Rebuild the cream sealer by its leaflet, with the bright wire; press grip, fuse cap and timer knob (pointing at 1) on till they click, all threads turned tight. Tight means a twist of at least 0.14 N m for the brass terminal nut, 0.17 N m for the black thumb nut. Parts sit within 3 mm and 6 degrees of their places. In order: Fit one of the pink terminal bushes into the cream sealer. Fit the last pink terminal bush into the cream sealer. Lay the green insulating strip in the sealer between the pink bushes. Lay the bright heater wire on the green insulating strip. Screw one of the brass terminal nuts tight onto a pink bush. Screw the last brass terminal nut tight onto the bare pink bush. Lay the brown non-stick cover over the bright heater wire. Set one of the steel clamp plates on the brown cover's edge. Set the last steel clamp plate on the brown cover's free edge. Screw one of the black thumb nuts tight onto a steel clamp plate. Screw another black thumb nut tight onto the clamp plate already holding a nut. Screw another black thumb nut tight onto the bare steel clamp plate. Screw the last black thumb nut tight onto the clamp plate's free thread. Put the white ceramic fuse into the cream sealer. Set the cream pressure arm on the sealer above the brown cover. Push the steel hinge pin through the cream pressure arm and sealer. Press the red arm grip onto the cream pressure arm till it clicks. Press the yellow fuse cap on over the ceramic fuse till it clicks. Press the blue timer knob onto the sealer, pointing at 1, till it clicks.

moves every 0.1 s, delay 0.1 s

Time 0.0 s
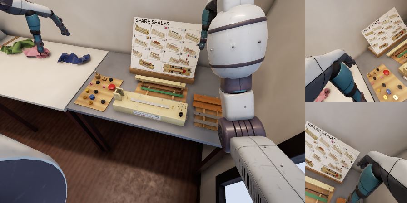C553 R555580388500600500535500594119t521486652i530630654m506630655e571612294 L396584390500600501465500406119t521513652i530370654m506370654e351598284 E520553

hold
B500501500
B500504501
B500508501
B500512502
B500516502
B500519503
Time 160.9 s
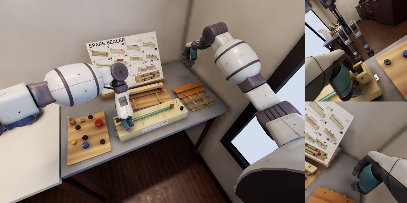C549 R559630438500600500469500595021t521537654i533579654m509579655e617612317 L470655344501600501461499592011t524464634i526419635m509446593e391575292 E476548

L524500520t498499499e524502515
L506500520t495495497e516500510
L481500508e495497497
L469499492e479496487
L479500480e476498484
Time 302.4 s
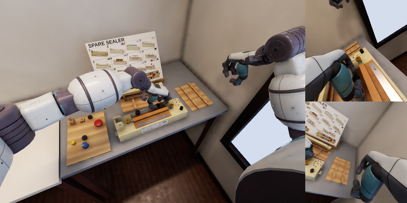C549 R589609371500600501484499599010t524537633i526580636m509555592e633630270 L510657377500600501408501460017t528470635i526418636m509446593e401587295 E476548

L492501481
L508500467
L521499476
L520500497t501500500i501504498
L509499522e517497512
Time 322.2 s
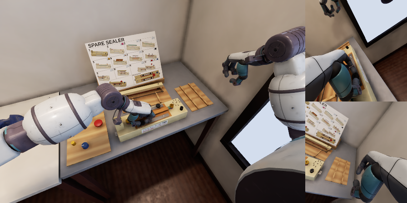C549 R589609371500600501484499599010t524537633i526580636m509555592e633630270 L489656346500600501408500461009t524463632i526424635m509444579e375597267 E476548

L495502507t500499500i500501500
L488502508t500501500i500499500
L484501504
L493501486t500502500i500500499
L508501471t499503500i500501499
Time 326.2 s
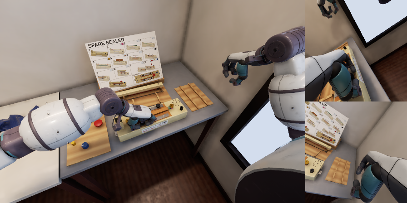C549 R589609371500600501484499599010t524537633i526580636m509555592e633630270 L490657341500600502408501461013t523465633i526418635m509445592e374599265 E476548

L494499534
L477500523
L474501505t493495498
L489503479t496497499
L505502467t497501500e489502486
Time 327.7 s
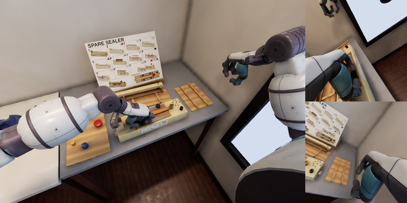C549 R589610371500600501484499599010t524537633i526580636m509555592e633630270 L488657341500600502408501460014t524465633i525415635m509445592e373598264 E476548

L512499523t500501500i500502500
L495500534
L485500522i500499500
L487499506t493495498
L495502494t496495498
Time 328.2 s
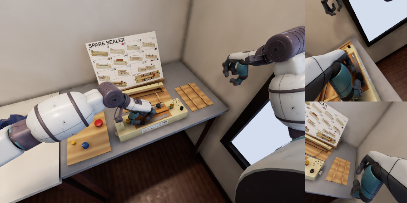C549 R589609371500600501484499599010t524537633i526580636m509555592e633630270 L489657349500600502408501460016t525467634i526418635m509445592e377598269 E476548

Lt499498499
Lt499500500
Lt501501500
hold
hold
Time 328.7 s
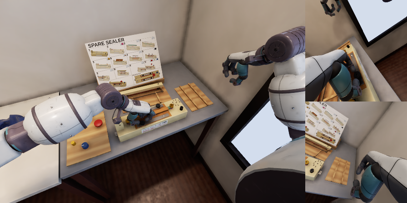C549 R589609371500600501484499599010t524537633i526580636m509555592e633630270 L488657348500600502408501460014t524465633i526418635m509445592e376598267 E476548

L492500502
L487500500
L494500485e491498490
L508501472t498502501e493501490
L521502478
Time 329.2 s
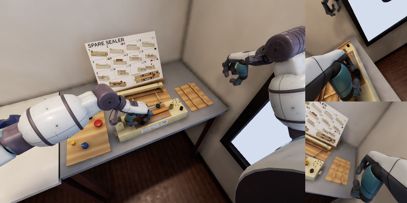C549 R589609371500600501484499599010t524537633i526580636m509555592e632630270 L485657346500600502408501460014t525465632i525415636m509445592e373598265 E476548

L523501497i501506498
L512499522i500502500
L494499534
L478500524
L477499505t494494497
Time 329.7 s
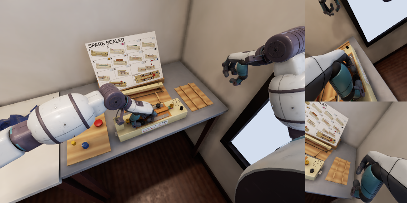C549 R589609371500600501484499599010t524537633i526580636m509555592e633630270 L489657349500600502408501460018t527470635i526418635m509445592e377599269 E476548

L491502479t498497499
L506502467e490502486
L519501476t499503501e501503499
L521501497
L510499522
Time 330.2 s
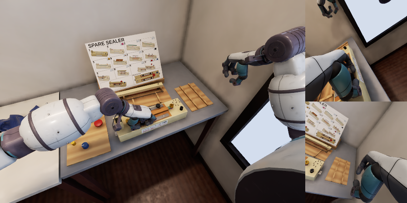C549 R589610371500600501484499599010t524537633i526580636m509555592e633630270 L489657341500600502408501460013t523465633i526417636m509445592e373599265 E476548

L493500534
L479499524
L478500506t494495498
L492502479t498498499
L506502467
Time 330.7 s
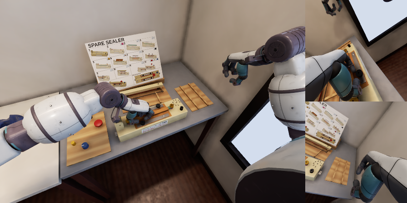C549 R589610371500600501484500599010t524537633i526580636m509555592e633630269 L486657348500600502408501460010t526462633i526418636m509445592e375598267 E476548

L519500476e501504499
L520500497t500501500e510501510
L508499522e512497516
L493500534e508495513
L480501524e497495502
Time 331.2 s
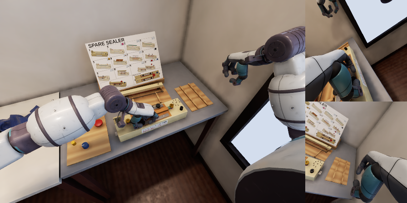C549 R589609371500600501484499599010t524537633i526580636m509555592e632630270 L491657345500600502408500460017t528469634i526418636m509445592e376599268 E476548

L480499505t495495498
L492501479t499498499
L506501467
L518501476
L519501497
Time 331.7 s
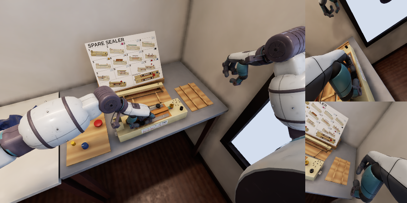C549 R589609371500600501484499599010t524537633i526580636m509555592e633630270 L488657341500600502408501460014t524465633i525417636m509445592e373598265 E476548

L508499522
L492500533
L480500524e497492502
L480500506e490493493
L493502480e488499486
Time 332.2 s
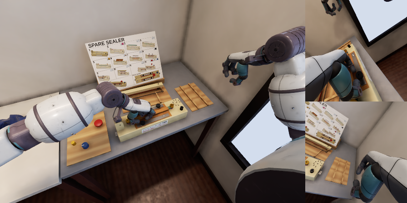C549 R589609371500600501484499599010t524537633i526580636m509555592e633630270 L487657350500600502408501460014t525466633i526418636m509445592e377598268 E476548

L506502467e491504486
L518500476t499502501
L519500496
L508499521
L494501532
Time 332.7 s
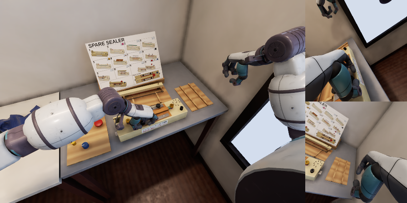C549 R589609371500600501484499599010t524537633i526580636m509555592e633630270 L492657343500600502408501460014t524465633i526418636m509445592e375599266 E476548

L487500518500494499500
L493500498500486499500
L498502487500477500500t498498498
L500499492500472500500
L501499497500479500500
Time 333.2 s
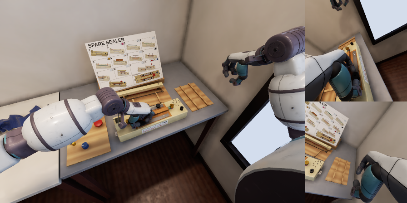C549 R589610371500600500484500599010t524537633i526580636m509555592e633630269 L488658346500600501416501445014t524466633i526418635m509445592e375601264 E476548

Lt501500501
Lt501500501
hold
hold
hold
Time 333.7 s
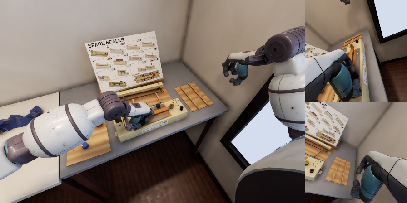C549 R589610371500600501484500599010t524537633i526580636m509555592e633630270 L489657345500600501428501431014t524466634i526418635m509445592e375605261 E476548

hold
L500500499
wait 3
L499500501t500497500i501504500
Lt500495500i501505500
L499500501i501505500
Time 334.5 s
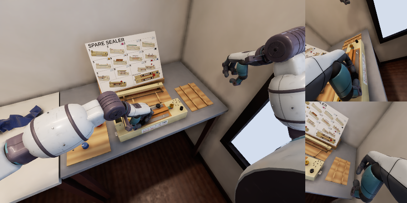C549 R589610371500600501484499599010t524537633i526580636m509555592e633630270 L488657345500600502428501431013t524465634i526419635m509445592e375605262 E476548

Lt500497498i500504498
Lt501488494i502513493m500501497
L500501500500501500500t502478488i504521487m500501496
L500500501500505500500t503476487i505523486
L499499501500510500500t503475487i505524487m500500496
L499498502500513500500t503476488m500500496e496486508
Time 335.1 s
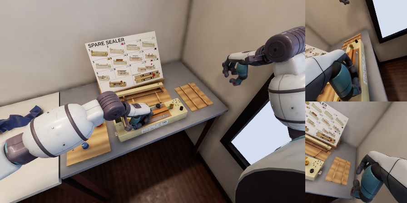C549 R589610371500600501484499599010t524537633i526580636m509555592e633630270 L488658345500600501426501433006t525461632i527423634m509446589e375604262 E476548

L500498502500514499500m500500496
L500499502500515499500m500500496
L500499502500515499500
L500499502500514500500m500500496
L500499502500514500500
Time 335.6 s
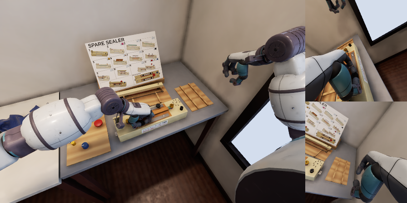C549 R589609371500600501484499599010t524537633i526580636m509555592e633630270 L489657345501600502412502453006t525461633i526424635m509446583e374599265 E476548

L500499502499514500500
L500499502499514500500m500498498
L500499502499514500500e505493510
L500499502500515500500
L500499502500515500500
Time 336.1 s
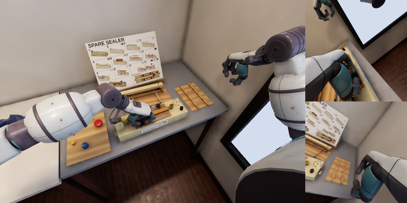C549 R589609371500600501484499599010t524537633i526580636m509555592e633630270 L489658345501600501403501475007t525461633i526423635m509444579e376597269 E476548

L501499502500513500500
L501499502499509500500
hold
hold
L500499502500500500500
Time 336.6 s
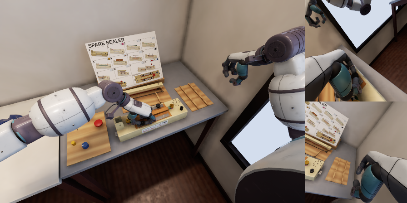C549 R589609371500600501484499599010t524537633i526580636m509555592e633630270 L489658345501600501400501493007t525461633i526424635m509444579e379596272 E476548

hold
L500500500
hold
hold
hold
L500500500
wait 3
Lt501482492i503517491
Lt500495498i501506498
Lt500501500i500501500
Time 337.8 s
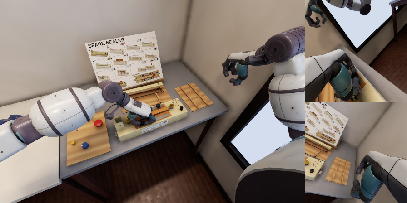C549 R589610371500600501484499599010t524537633i526580636m509555592e633630270 L489658345501600501400502493007t525461633i526423635m509444579e378596272 E476548

Li500499500
hold
Lt500500499
Lt501503500i500498499
hold
Li500498500
Lt500499500
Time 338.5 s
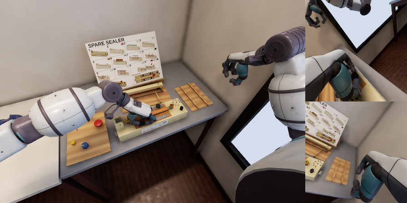C549 R589610371500600501484499599010t524537633i526580636m509555592e633630270 L489658345501600501400501493013t525466633i526420634m509444579e378596272 E476548

L500500500500499500500t499499500m500501505
L501498500500493500500i500499500m500502509
L501497501501487501500t499500500m500502509
L501498500501484501500m500500507
L500499500500484500500m500500505
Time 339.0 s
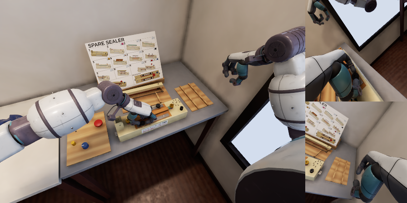C549 R589610371500600501484499599010t524537633i526580636m509555592e633630270 L489657345500600502402501481013t524465633i526418635m509446588e377596271 E476548

L500500500500484499500
L499500500501486500500
L499500500501491500500
hold
hold
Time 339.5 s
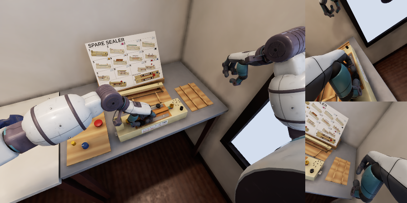C549 R589609371500600501484499599010t524537633i526580636m509555592e633630270 L489657345501600502408501460013t524466633i526418635m509446592e375597267 E476548

Lm500500501
hold
L500500501
L499501504499500500500
L496501507
L490501508
L488500502
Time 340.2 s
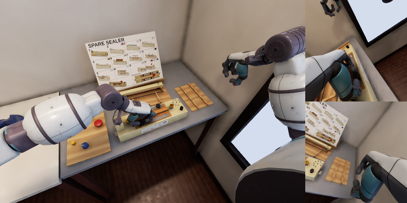C549 R589609371500600501484499599010t524537633i526580636m509555592e633630270 L488657347501600501408501460013t524466633i526418635m509446592e375597268 E476548

L498500485e492497493
L511501472
L520501478i500502500
L519500499500501500500i500503499
L506498523i500501500
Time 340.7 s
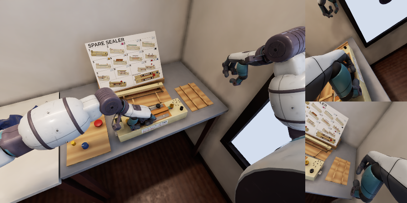C549 R589609371500600501484500599010t524537633i526580636m509555592e633630270 L490658341500600501408501460013t524465633i526417635m509446592e373597265 E476548

L491500533
L479501523
L480503506
L494503479t497498499
L508500468t498501500e491501488
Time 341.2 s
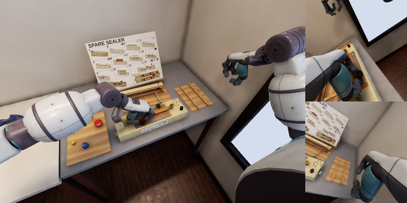C549 R589610371500600501484500599010t524537633i526580636m509555592e633630269 L487657348501600501408501461012t525464633i526418635m509446592e375597268 E476548

L520500477i500501500
L519500498t500501501
L506500523
L490500534
L479500523
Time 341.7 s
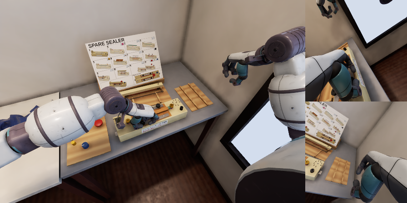C549 R589609371500600501484499599010t524537633i526580636m509555592e633630270 L492657344500600501408501461015t526467634i526418635m509446592e376598269 E476548

L481499503t495495498
L495501477
L508500468e491501489
L519500478
L518500500t500501500
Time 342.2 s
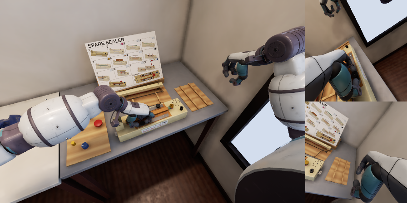C549 R589610371500600501484500599010t524537633i526580636m509555592e633630270 L488657343501600501408501461013t524465633i525416636m509446592e373597265 E476548

L506500523
L493500531500498500500
L487500515500492500500
L493500496500485500500t493495498
L499502487500477500500t497496498
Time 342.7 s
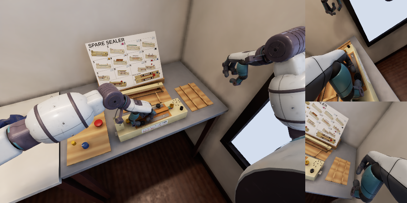C549 R589609371500600501484499599010t524537633i526580636m509555592e633630270 L489657348500600502410501457016t526468635i526418636m509446592e376597269 E476548

L500500493500473500500
L500499498500481500500t501500500
hold
hold
hold
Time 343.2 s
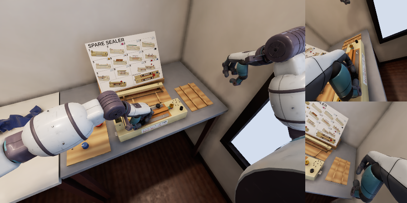C549 R589609371500600501484499599010t524537633i526580636m509555592e633630270 L489657345501600501428501431013t524465633i526418636m509446592e374603263 E476548

L500500500i500501500
L499500500t500497500i500504500
L499500501t500496500i501505500
Lt500496500i501505500
Lt500501500i500501500
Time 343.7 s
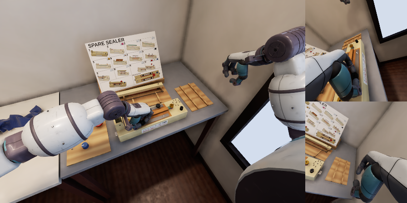C549 R589609371500600501484499599010t524537633i526580636m509555592e633630270 L488657345500600501427501431010t524464633i526421636m509446592e374603263 E476548

Lt501492496i501509495m500500498
Lt502481491i503518490m500500496
L500500501500505500500t503474487i505524486
L500499501500510500500t503476488i505522487m500500496e497488506
L500499501500514500500t503475488i505524487m500500496
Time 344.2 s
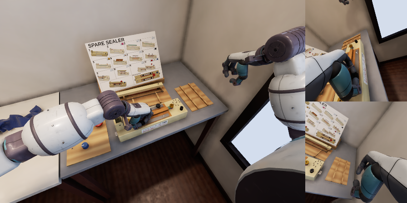C549 R589609371500600501484499599010t524537633i526580636m509555592e633630270 L488658345500600501425501434006t525462632i527424634m509446589e374602263 E476548

L500499501500514500500m500500496
L501499501500514499500m500500496
L501499501500515499500t502475487i505524486m500500496
L501499501500515500500
L501499501500515500500m500499497
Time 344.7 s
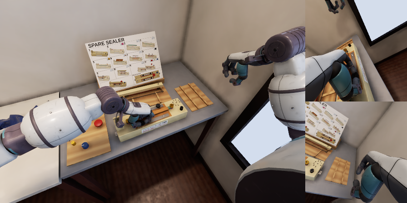C549 R589609371500600501484499599010t524537633i526580636m509555592e633630270 L489658346501600502411502454006t525462632i526424635m509446582e374597266 E476548

L501499501499515500500
L501499501499514500500
L501499501500511500500m500499498
L501499501500507500500e502496505
L501499501500506500500
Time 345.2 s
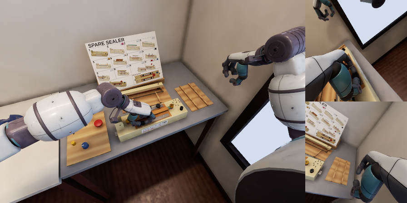C549 R589610371500600501484499599010t524537633i526580636m509555592e633630270 L489658346501600502403501474007t526462632i527424635m509444579e376595270 E476548

L501499501499505500500
L501499500499505500500
L501499501500505500500
L501499501500506500500
L501499500500506500500
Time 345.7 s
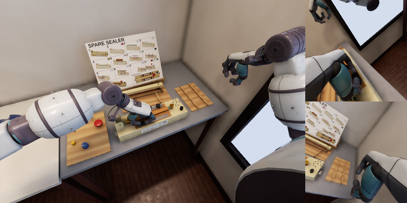C549 R589609371500600501484499599010t524537633i526580636m509555592e633630270 L489658346501600501402501482007t526462633i527424635m509444578e377594271 E476548

L501499500500506500500
L501499501500505500500
L501499500499505500500
L501499500499505500500
hold
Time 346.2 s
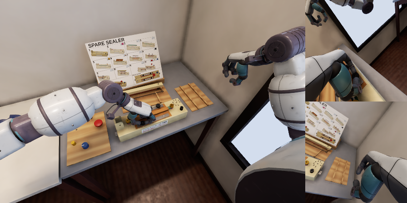C549 R589609371500600501484499599010t524537633i526580636m509555592e633630270 L489658346501600501401501490007t526462633i526424635m509444578e378594272 E476548

L501499500500502500500
hold
hold
Lt500481491i504519490
Lt500493497i501507497
Lt500501500i499500500
